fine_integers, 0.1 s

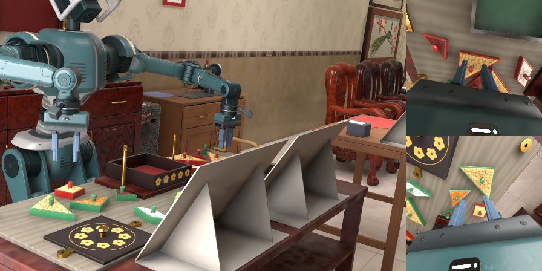R 429 -378 1005, 0 1 -100, -75 -66 -1, 40. L 471 377 934, 0 -1 -100, -12 -99 1, 32. Base. Camera 1483 -1350 1406, -53 82 -22, 83 56 9
42925,-37798,100491,-28534,12972,-34,3989,47121,37696,93441,31286,-1822,-18,3189,0,0,0

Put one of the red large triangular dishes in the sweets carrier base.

42929,-37788,100502,-28533,12969,-33,3989,46320,37797,93241,31293,-1685,-17,3189,-6,-3,1
